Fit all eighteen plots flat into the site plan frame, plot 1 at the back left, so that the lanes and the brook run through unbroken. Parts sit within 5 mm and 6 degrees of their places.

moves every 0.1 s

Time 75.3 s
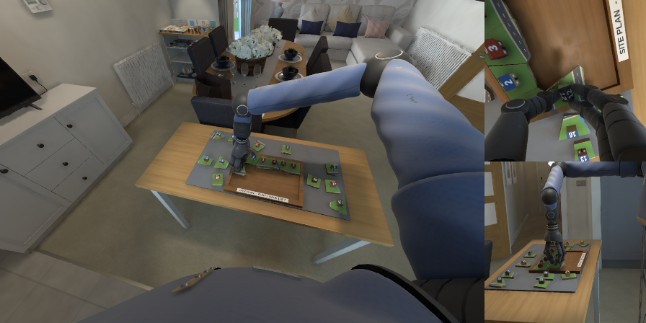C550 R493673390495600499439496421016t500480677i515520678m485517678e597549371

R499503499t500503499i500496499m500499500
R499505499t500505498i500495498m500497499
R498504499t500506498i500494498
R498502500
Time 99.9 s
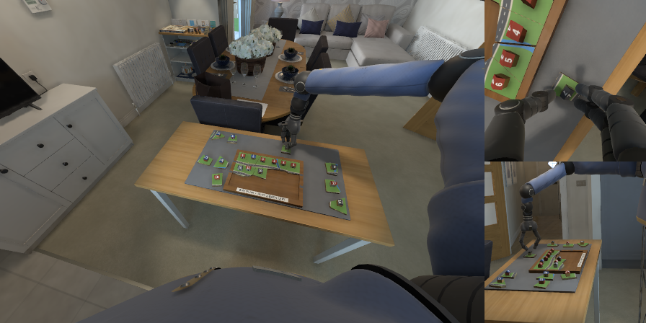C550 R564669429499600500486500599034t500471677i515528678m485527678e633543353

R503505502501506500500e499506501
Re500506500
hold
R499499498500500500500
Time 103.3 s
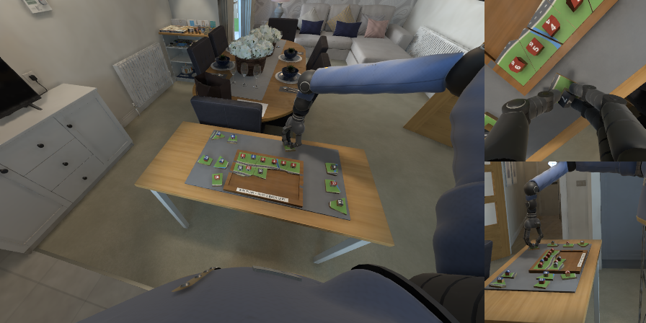C550 R565664421500600501447499585015t500481676i515516677m485520678e637537350

R498498477499463501500t500501500i500502500m500497499e508493493
R499498476499463501500t500503499i500499500m500495498e508494493
R499498476500463500500t500505498i500498499m500494498e506492494
R499499476500464500500e506493494
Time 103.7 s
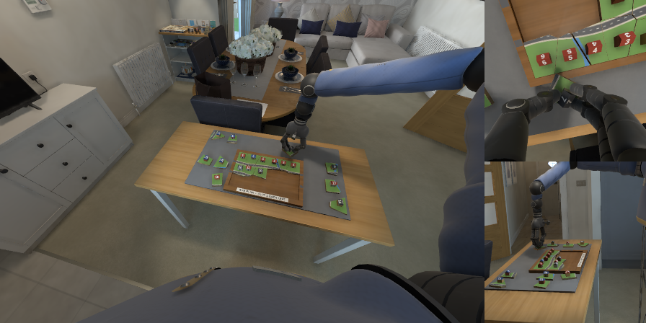C550 R565664412499600500411499545015t500481676i515517677m485519678e641532346

R499498477500464500500m500494498e506493494
R500499477499464500500t500505499i500498500m500493498e506493494
R499498477499463500500t500506498m500492498e505494495
R499498477499463500500i500498500e505495495
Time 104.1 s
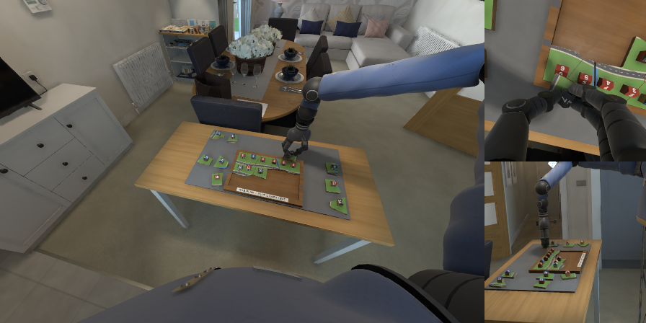C550 R565664402499600499400499493013t500482676i515516677m485519678e643529344

R498498477500463500500m500493498e504492495
R499499476500464500500t500504499i500499500m500494498e506496494
R499498476499464500500t500503499i500501500m500495498e511507492
R500498476499464500500t500502500e513511491
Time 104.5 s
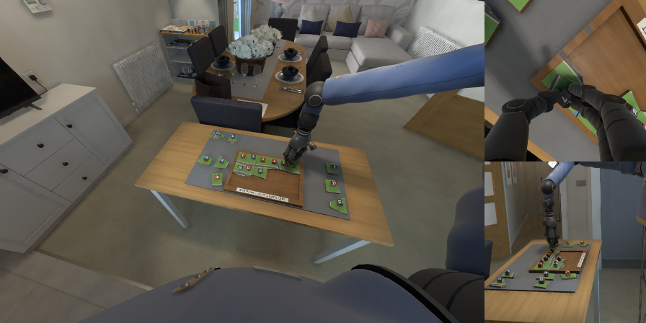C550 R565664393500600499418499443013t500482676i515515677m485520678e646527341

R499499477499463500500t500501500m500496499e508504494
R499498477500463500500i500501501e506496494
R498498476500464500500e506498494
R498498476499464500500i500502500m500497499e511510492
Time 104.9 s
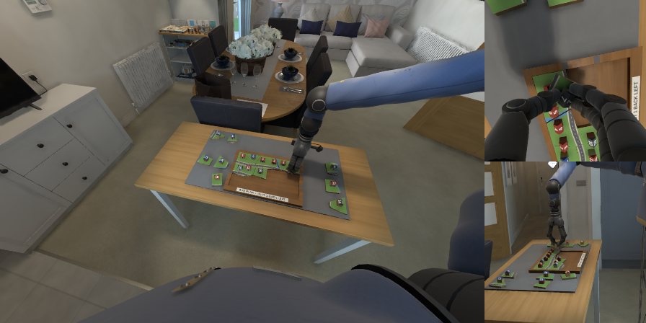C550 R565664383501600499458499409015t500481677i515517678m485520678e649527338

R499499477499464500500t500501499i500501500e511513492
R500504480500468500500e508509494
R499507483500473500500e504504497
R499511486499480500500t500503499i500499500m500496499
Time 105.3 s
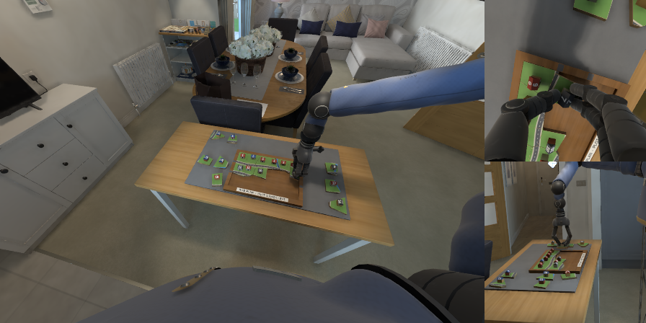C550 R565666375501600499504499400016t500480676i515518677m485520678e652530336

R499513491500487500500t500505498i500498499m500494498
R499511495500494500500t500506498i500497499
R499508497500498500500
R499503499t500505499m500493498
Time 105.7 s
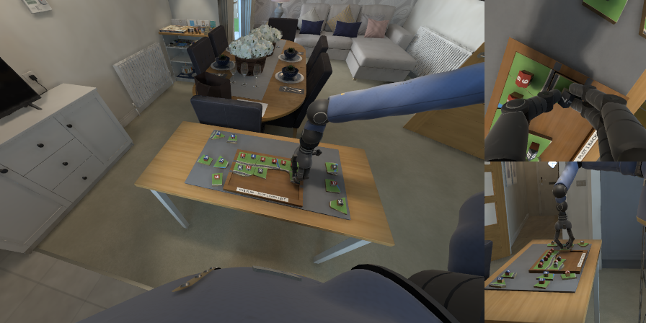C550 R565670372501600499516498401014t500481676i515516677m485519678e652533337

hold
Rt500504499m500494498
Rt500503499i500501500m500495498
R499499499t500502500m500496499
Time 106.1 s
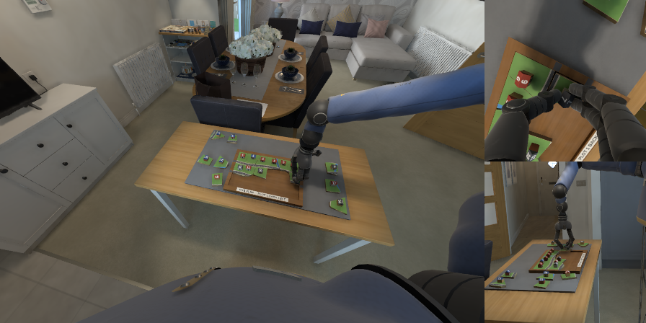C550 R565671373501600499516499401014t500482676i515516677m485519678e652533337

Rt500501500i500502501
R499499500500499501500m500497499
R499500500499498502500e508509494
R500500499499498502500t500501499i500501500e509513493
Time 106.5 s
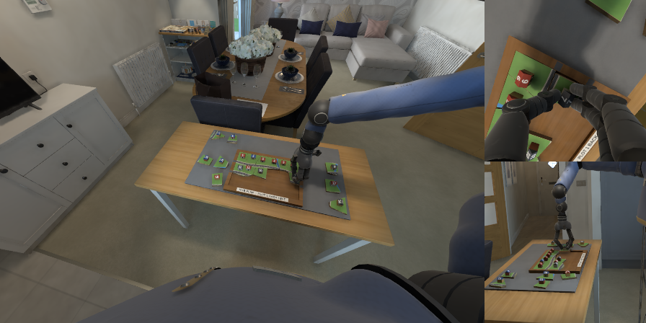C550 R565672373499600498518498402015t500481677i515517678m485520678e653535336

R500500498e508514494
R499501499i500501500e507512495
R499504499e502509499
R499504500500500500500t500504499i500498500m500495499
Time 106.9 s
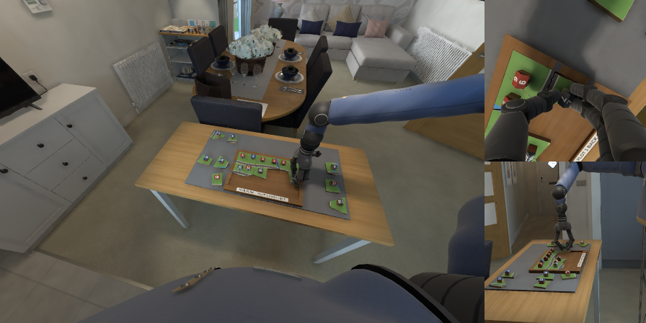C550 R565674373499600498519498402016t500480676i515518678m485520678e654539335

R500502500t500505498i500497499m500494498
R501502499t500506498
R501501500t500504499
R500501500m500495498
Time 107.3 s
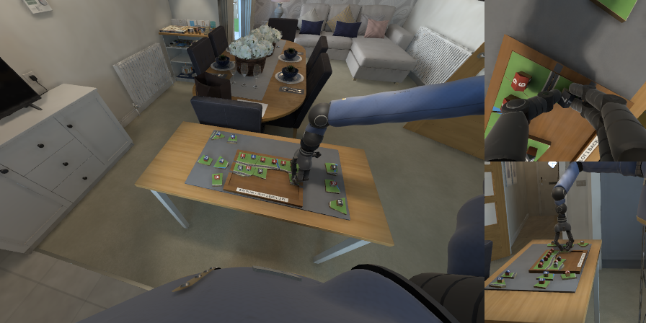C550 R566675373499600498519498402014t500481676i515516677m485519678e655540335

R500502500t500503499i500500501
R499502499t500503499i500501500m500496499
Rt500502499
Ri500501500m500497499
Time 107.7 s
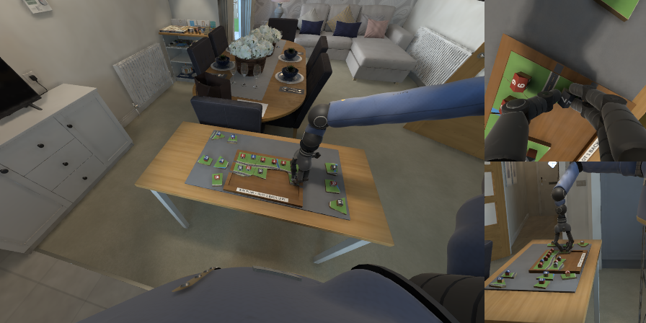C550 R566676373499600498519498402014t500481676i515516677m485519678e655541335

Rt500501500
Rt500503499m500495498
Rt500502500m500498500
R500498499t500501500m500501500
Rt500498500i500501500m500502500
R499497499t500497500i500503500m500503500
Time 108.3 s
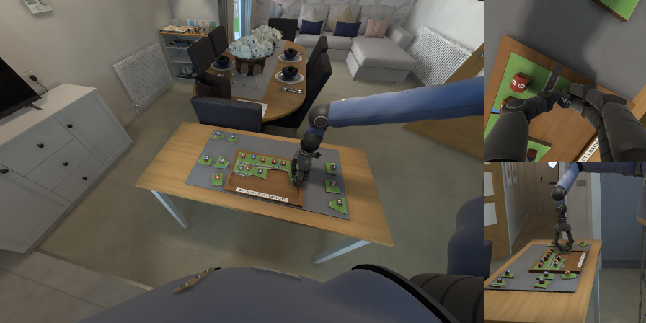C550 R566676373499600498519498402016t500480677i515517677m485521678e655541335

R499497499t500496500i500505500m500504500
Rt500493500i500508500m500507500
R499495499t500494500m500505500
R499491499t500495500i500505501
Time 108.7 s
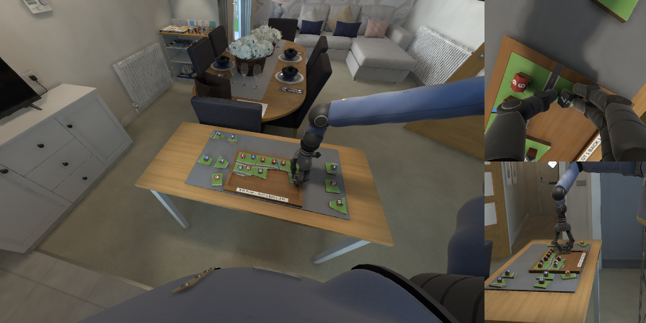C550 R566675373499600498519498402030t500473677i515524677m485527678e655540335

R497485501i500503501
R494481504500501500500
R486480512500503500500
R475485522500506500500i500501500e478491520
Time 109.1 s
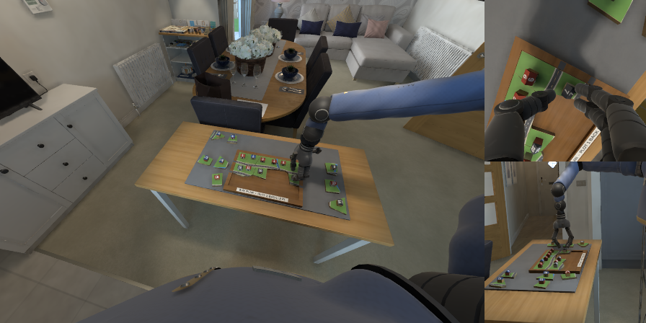C550 R563668376498600498517498401034t500471677i515527678m485527678e653537336

R465491532500508499500
R458495538500509499500
R456498541501510500500
R456499540501510500500
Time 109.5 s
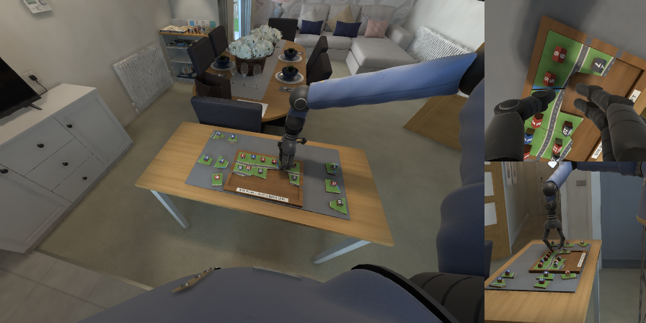C550 R548666391499600498504498400034t500471677i515527678m485527678e638536349

R457498540501510500500e455502530
R456498540501510500500
R455498541502511500500
R455499540501511499500
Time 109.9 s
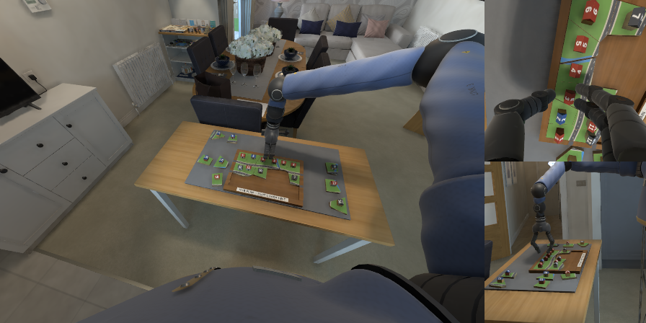C550 R529665408499600498489498401034t500471677i515527678m485527678e618536362

R456499541501510499500
R456498541502510500500
R457499540502510500500
R457499540502510500500e446507517
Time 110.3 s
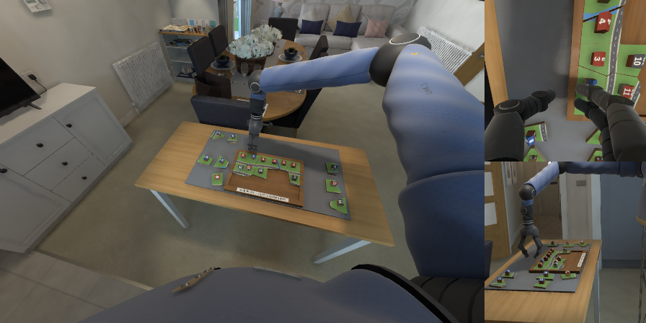C550 R514666423499600499475498403034t500471677i515527678m485527678e597540371

R455498541501510500500
R455498541501510499500
R457500540502510499500
R459501538502510499500
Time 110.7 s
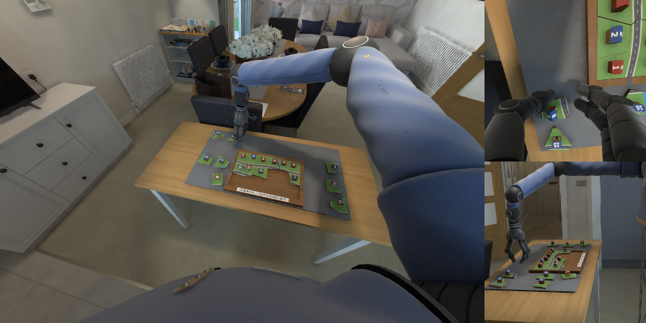C550 R493666443500600499460499408034t500471677i515527678m485527678e572543376

R465503533502508500500
R472506525502506500500
R481507517502504500500
R489506509501503500500
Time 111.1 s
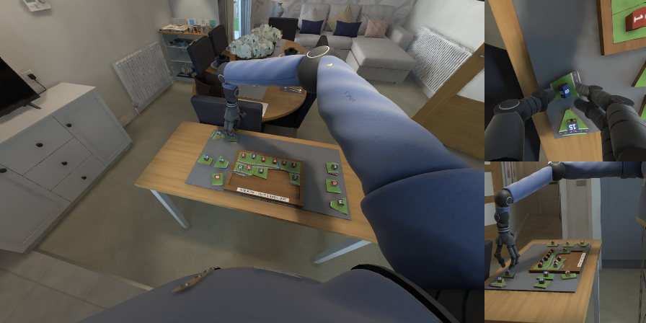C550 R482668454500600499451499413034t500471677i515527678m485527678e552549377

R496504504
hold
hold
hold
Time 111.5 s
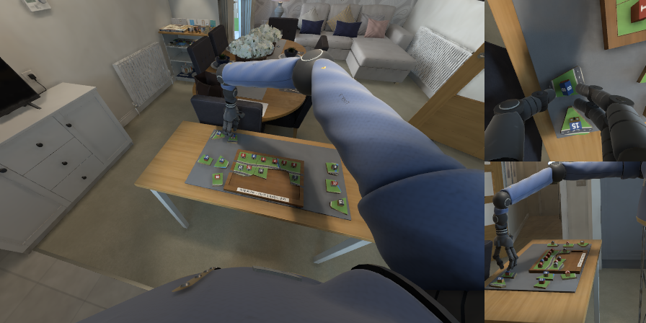C550 R480669456500600500450499413034t500471677i515527678m485527678e550550377

R499504498
R499510498
R499513498
R500512499501500499500
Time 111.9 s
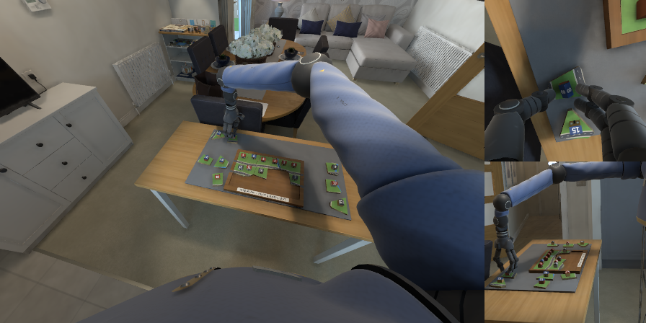C550 R480673456500600500450500413034t500471677i515527678m485527678e549553377

R500509499
R499505498
hold
hold
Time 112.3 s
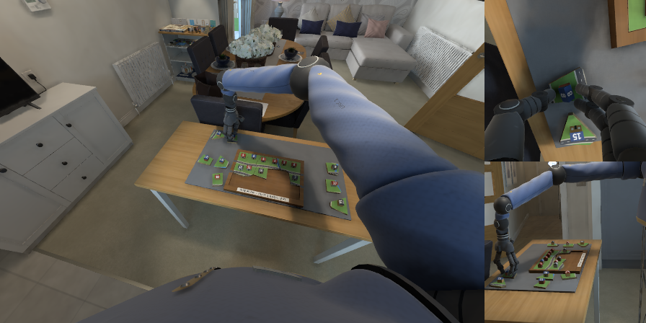C550 R480676456500600500450501413034t500471677i515527678m485527678e549554377

hold
R500499499t500506500i500495500m500494500
R500500499
Rt500506500i500495500m500494500
R499499499t500505500i500495500m500494500
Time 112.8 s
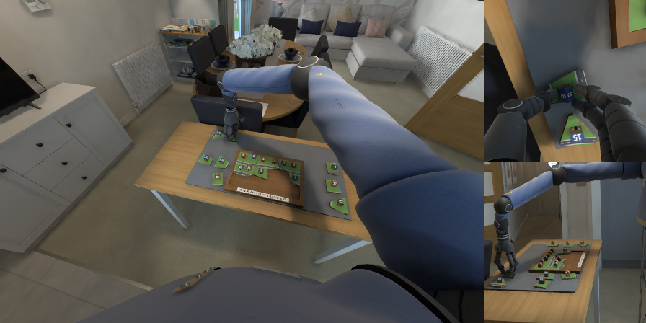C550 R480676456500600500450501413023t500477677i515523678m485522678e549555377

Rt500501500i500499500m500498500
Rt500507498i500495499m500494498
Rt500511496i500492497m500492497
R499498499i500491497m500492497
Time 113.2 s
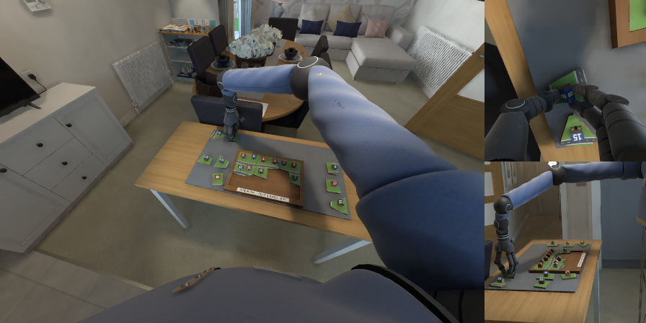C550 R480676456500600500450501413014t500482676i515521678m485516677e549555377

R499493499t500507497
R499487498t500506498i500492498m500498500
R500479498t500503499i500494498m500501500
R502474495t500502500i500495499m500502501
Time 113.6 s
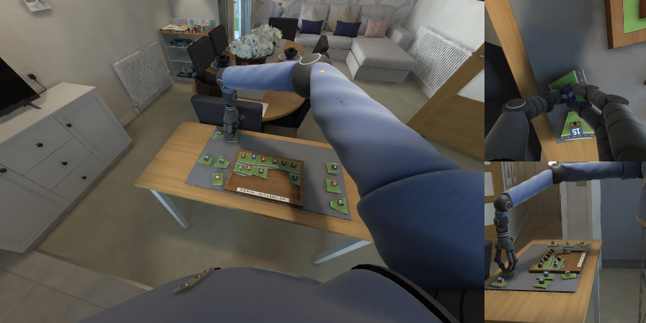C550 R480672456500600501450501413012t500483676i515521678m485514677e550552377

R510474488t500501500i500496499
R519478478499501500500i500495499e533484500
R529487466499502500500i500496499e547477497
R537494457t500501499m500501500e557480494
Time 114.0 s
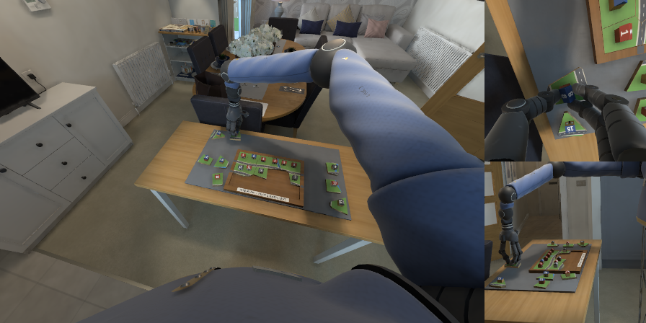C550 R488663448500600501449501414014t500482676i515521678m485515677e565542377

R541498452499502500500e560490492
R542498452t500501500i500497499e559497490
R541499452499502501500t500503500i500495499m500499500e558498487
R541500452498502501500t500505499i500494498m500498500
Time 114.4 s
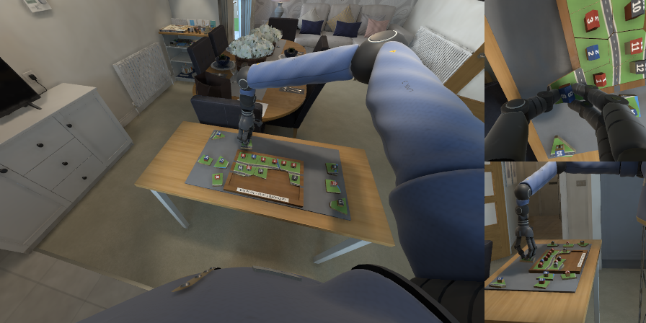C550 R505664428500600501447501415015t500481676i515520678m485516677e591539372

R541499452498502500500
R541499452499502500500t500503499i500495499
R541499452499502500500t500502499i500496499m500501500e552500478
R542499452498502500500e550498476
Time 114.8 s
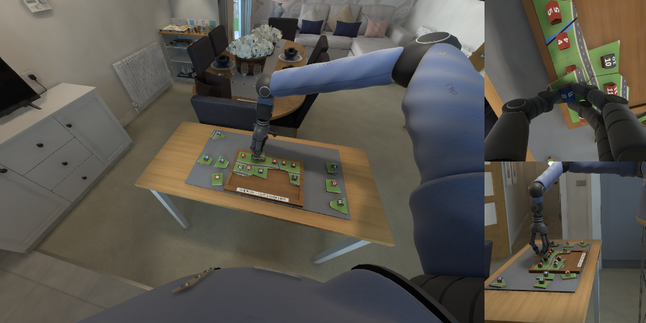C550 R522664409499600501444501417014t500481677i515520679m485515677e614538364

R541499452498502500500t500501500i500497499
R541500452
R540503454499502499500t500501500
R538507456m500501500e542505472
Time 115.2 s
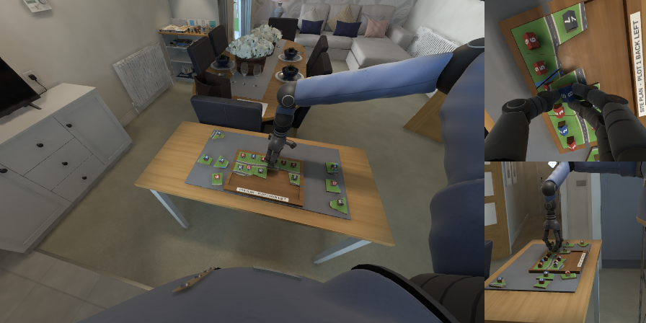C550 R540664389499600501442500419015t500481677i515520678m485516677e634538352

R531511464499502500500i500498499e533506476
R523513472
R513513482t500501499
R506509491
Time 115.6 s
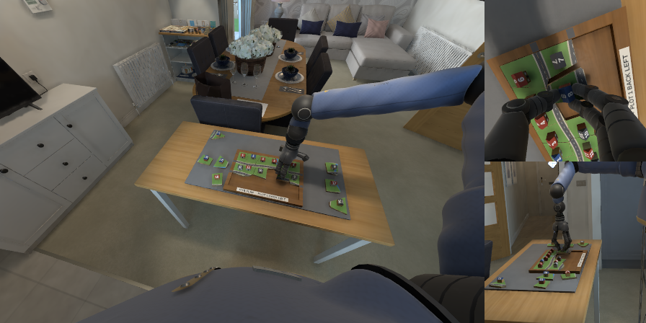C550 R550669378499600500440499420016t500481677i515521678m485516677e644541345

R501504497
Rt500502499i500497499m500499500
Rt500504499i500495499m500498500
Rt500505499m500497500
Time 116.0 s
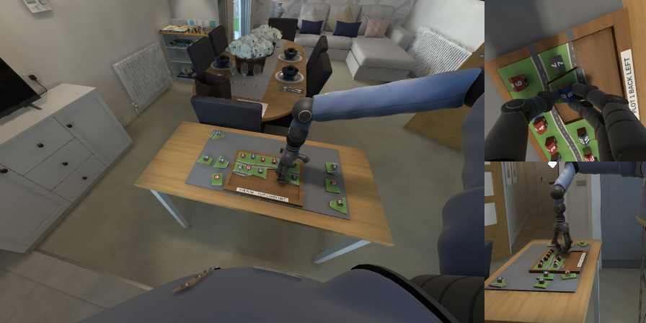C550 R551671377499600500441499420015t500481676i515520678m485516677e645542344

hold
Rt500503499m500499499
R499499499t500501500i500496499m500501500
R499500499499501500500i500497499
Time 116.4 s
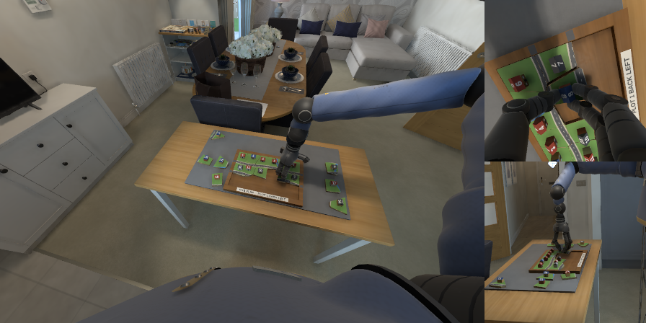C550 R551671377499600500441499420014t500482677i515520679m485515677e645542344

R500502499t500501500m500502501
R500504499
R499505499t500501499
R499504500
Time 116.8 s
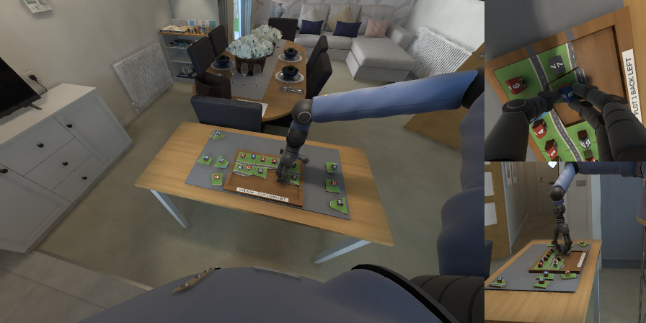C550 R551673377499600499440498420015t500481677i515520679m485516678e645543344

R500502501i500498499
Rt500501500
R500500500
R500502500
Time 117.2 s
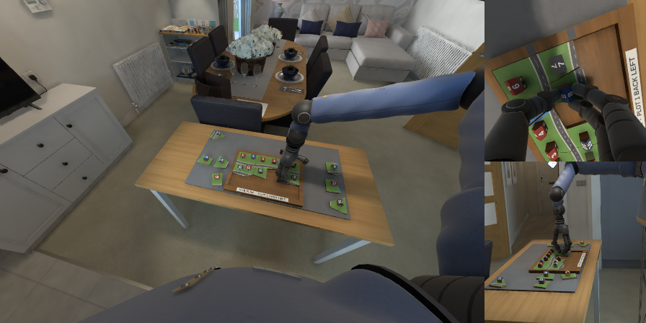C550 R551674378499600499440498420016t500480677i515520678m485516678e645544345

R500503500
R499501499
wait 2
R499499499i500498500
R499498499i500499500
Rt500499500i500501500m500501500
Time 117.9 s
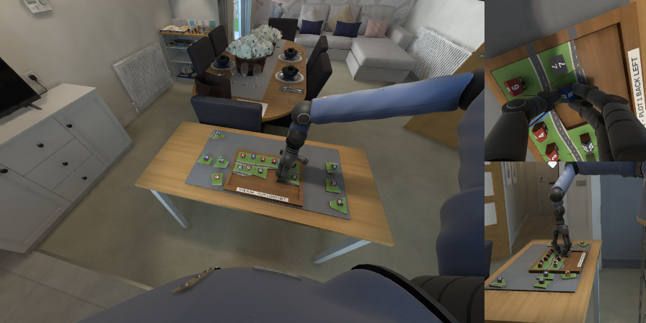C550 R552675378499600499440498420015t500481677i515521679m485516678e645545345

R499497499t500498500i500502500m500503500
Rt500496500i500504500m500504500
R499496499t500495500i500505500m500505500
R499493499t500492500i500507500m500509500
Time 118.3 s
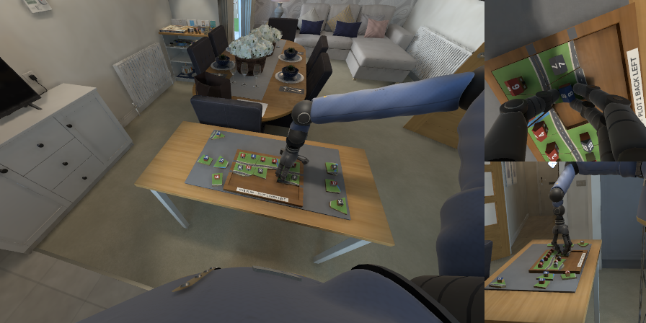C550 R552675378499600499440498420021t500478677i515523679m485519678e645544345

R500488499i500503500
R504482500
R511479502
R527482505e519489481
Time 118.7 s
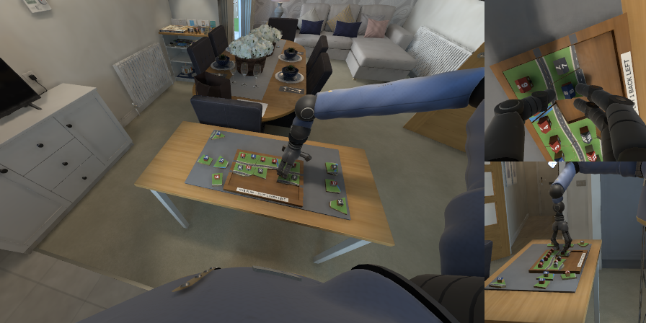C550 R554668378499600499440498420034t500471677i515528679m485527678e648541342

R543489508500498499500e528492473
R555494510e532497467
R559498511500498500500e533500464
R560499511501497500500e532502463
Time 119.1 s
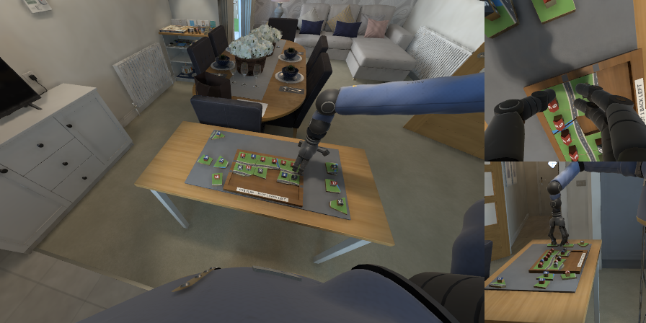C550 R575666383499600499442498419034t500471677i515528679m485527678e660538329

R560498512501497499500e526502467
R560498511e522502470
R560499511501498499500e521504470
R558498512501497499500e518503474
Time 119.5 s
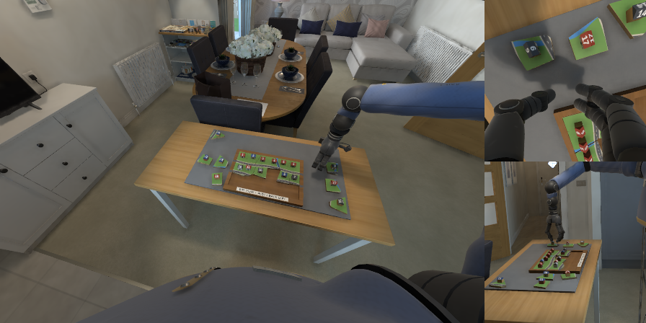C550 R601665388499600500445499417034t500471677i515528679m485527678e670538315

R555502510e515504477
R545505508501498499500e509505485
R534507506
R520505505
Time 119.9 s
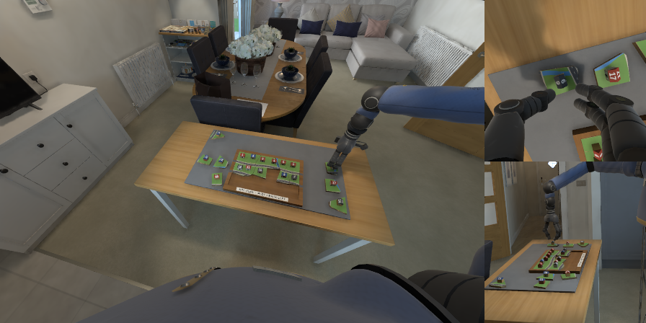C550 R621668392499600500448500415034t500471677i515528679m485527678e675540307

R509506501
R502502500
hold
R499498499
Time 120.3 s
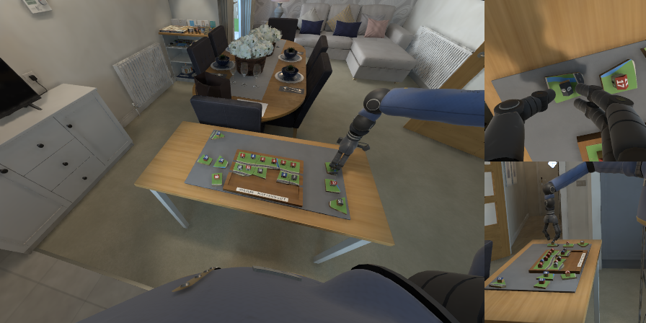C550 R624670393500600500448500415034t500471677i515528679m485527678e675541307

hold
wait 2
R498498499
hold
hold
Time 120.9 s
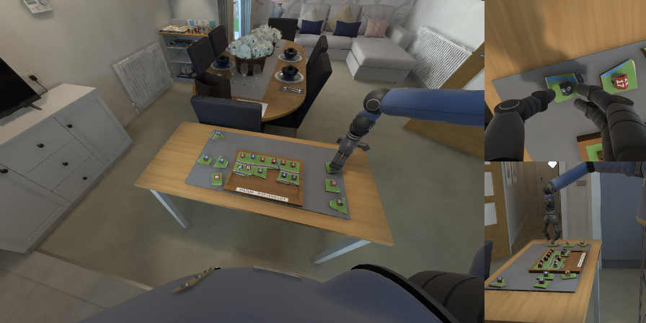C550 R623670393500600500447500415034t500471677i515528679m485527678e675541307

hold
R498503499e497498506
R498508499
R498512500
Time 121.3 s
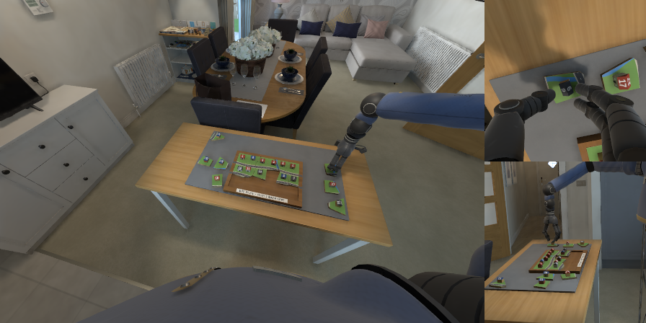C550 R623674393500600500448500415034t500471677i515528679m485527678e675543308

R500514498
R500508499
R499503499
R499500499
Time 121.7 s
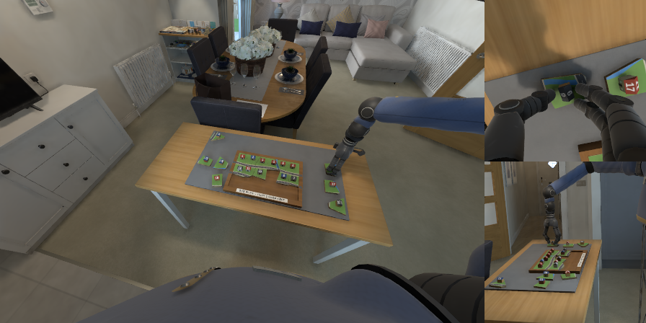C550 R623679393500600500447500415034t500471677i515528679m485527678e674545309

hold
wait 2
R499499499t500505500i500495500m500496500
R499500499t500506500i500494500m500495500
Rt500506500i500494500m500495500
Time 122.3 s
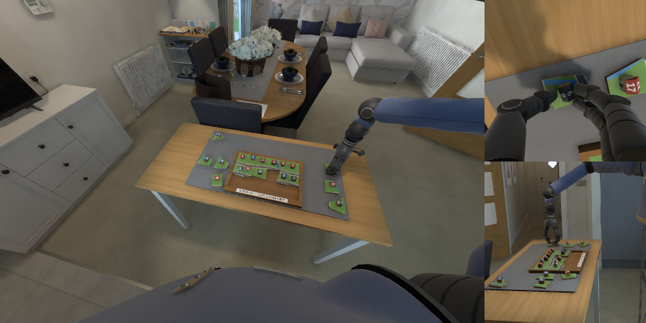C550 R623679393500600500447500415026t500475677i515523679m485524678e674545309

Rt500506500i500494500m500495500
Rm500495500
Rt500506498i500494498m500496499
Rt500509497i500492497m500494498
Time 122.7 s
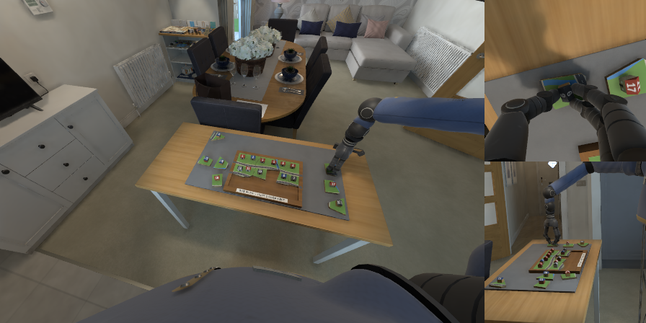C550 R623679393500600500447500415016t500480677i515519678m485519678e674545309

R499497499t500506497i500494497m500497498
R499493499t500506498i500493498m500497499
R499487499t500504499i500494498m500499500
R499480499t500505499i500492498m500499500
